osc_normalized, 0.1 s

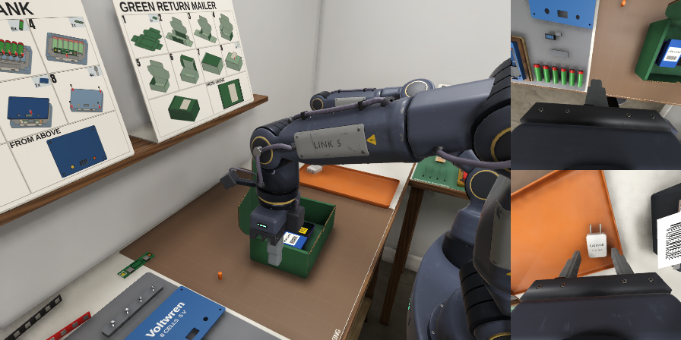R 599 -432 49, 0 0 -100, 97 -25 0, 58. L 412 262 173, 0 0 -100, 8 -100 0, 0. Base. Camera 192 696 593, 46 -77 -45, -86 -52 0

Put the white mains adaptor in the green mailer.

[0.003, 0.002, -0.038, 0.000, 0.000, 0.000, -0.05, 0.000, 0.000, 0.000, 0.000, 0.000, 0.000, 0.99, 0.000, 0.000, 0.000]
